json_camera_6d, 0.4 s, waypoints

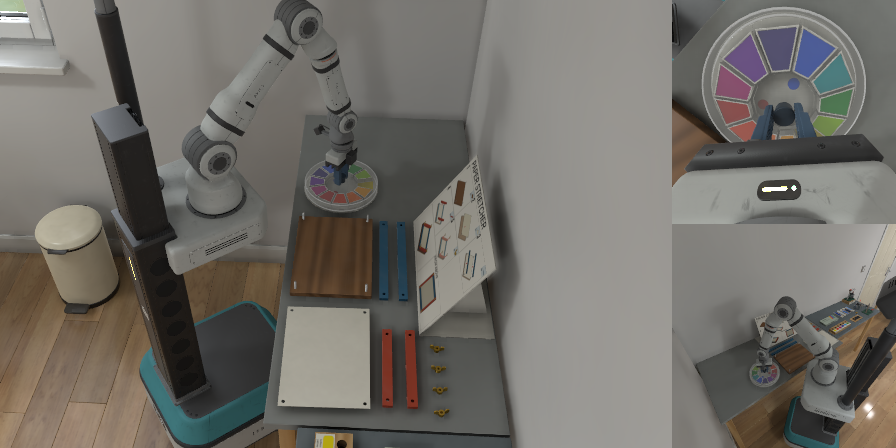R 16 -144 2126, -1 72 69, 54 -58 61, 29. Base. Camera 1414, 1 -72 -69
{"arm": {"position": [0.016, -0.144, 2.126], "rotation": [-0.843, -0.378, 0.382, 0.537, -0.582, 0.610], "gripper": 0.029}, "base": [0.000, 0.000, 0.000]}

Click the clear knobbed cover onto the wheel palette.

{"arm": {"position": [0.016, -0.145, 2.126], "rotation": [-0.843, -0.378, 0.382, 0.537, -0.582, 0.610], "gripper": 0.062}, "base": [0.000, 0.000, 0.000]}
